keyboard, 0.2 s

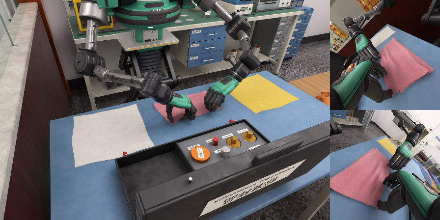R 60 528 642, 8 100 4, 90 -9 43, 50, tips 15 14 124, 21 80 126, 4 80 125, -12 79 122, -28 82 109. L 210 528 724, -10 99 -5, 90 11 43, 44, tips 15 -18 124, 21 -77 125, 4 -77 125, -12 -78 122, -28 -80 110. Base. Camera 546, 0 61 79, 100 -1 0

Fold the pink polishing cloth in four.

R> z2 L> d4 r1 s2 z2 thumb 0 1 1
